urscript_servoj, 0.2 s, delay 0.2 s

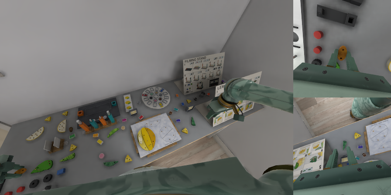R joints 33 82 -48 121 102 -93 58, 327 -400 192, 0 -1 -100, -13 99 -1, 28. L joints 30 84 -80 71 117 -45 -84, 235 640 32, -1 0 -100, 97 26 -1, 26. Torso joints 434. Base. Head -8 50. Camera 113 -10 666, 64 -9 -77, -14 -99 0
servoj([0.5721, 1.4380, -0.8441, 2.1159, 1.7794, -1.6260, 1.0120]) # right
rq_move(191) # right
servoj([0.5290, 1.4624, -1.4000, 1.2413, 2.0463, -0.7908, -1.4662]) # left
rq_move(196) # left
set_torso([0.434])
set_base([0.000, 0.000, 0.0000])
set_head([-0.1407, 0.8738])

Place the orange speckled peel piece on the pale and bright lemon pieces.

servoj([0.5726, 1.4370, -0.8440, 2.1153, 1.7797, -1.6269, 1.0122]) # right
servoj([0.5655, 1.6498, -1.3486, 1.6851, 1.7788, -0.8575, -0.8803]) # left
rq_move(225) # left
set_base([0.000, 0.000, -0.0005])
